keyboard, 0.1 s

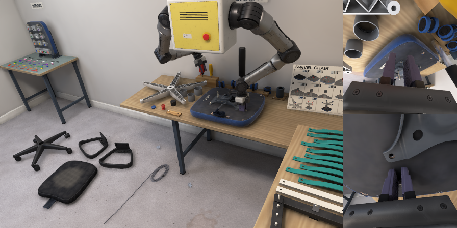R 348 926 1475, 5 100 -4, 62 0 78, 10. L 148 812 1936, 27 91 -30, 96 -29 -1, 20. Base. Camera 1640, -7 52 85, 99 14 0

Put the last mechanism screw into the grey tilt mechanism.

R> x3
